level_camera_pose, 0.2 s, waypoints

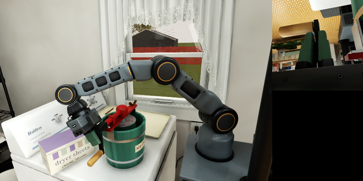R -152 342 502, 46 87 -20, 40 0 92, 7. Base. Camera 525, -1 31 95, 100 4 0
R462585376546587480540500592007 B500500500

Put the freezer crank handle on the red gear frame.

R462585376546586480540500592000
